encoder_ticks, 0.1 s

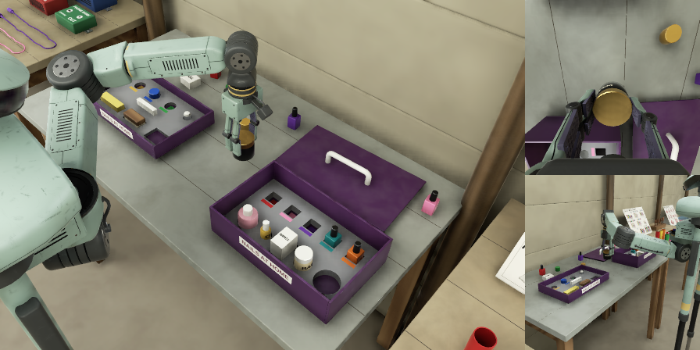R joints -63 105 77 105 72 98 42, 689 64 104, 0 1 -100, 100 5 0, 54. Torso joints 572. Base. Camera 96 -632 914, 48 51 -71, 73 -68 1
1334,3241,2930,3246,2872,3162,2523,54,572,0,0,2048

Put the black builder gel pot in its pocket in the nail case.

1375,3276,2898,3255,2824,3176,2457,49,572,0,0,2048
